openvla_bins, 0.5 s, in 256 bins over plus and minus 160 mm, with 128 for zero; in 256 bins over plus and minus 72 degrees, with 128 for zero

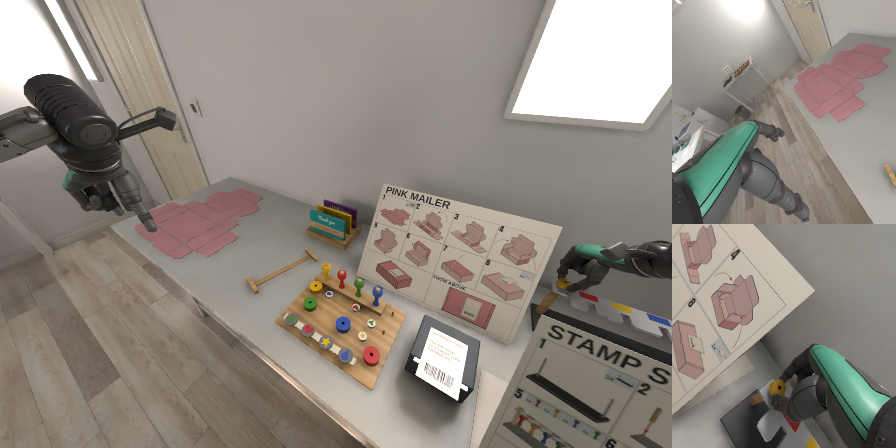R 550 136 544, -4 79 61, 11 -60 79, 9, tips 15 30 124, 15 62 126, 7 45 62, -10 43 56, -22 42 51. L -385 -14 442, 1 81 59, 84 32 -45, 96, tips 15 12 123, 24 -106 124, 6 -107 125, -10 -40 66, -21 -39 59. Base. Head 9 31. Camera 569, -1 -81 -58

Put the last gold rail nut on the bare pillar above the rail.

128 129 130 128 128 128 0 128 128 128 128 128 128 128 128 128 128 128 128 128 128 128 128 128 128 128 128 128 255 128 128 128 128 128 128 128 128 128 128 128 128 128 128 128 128 128 128 128 128
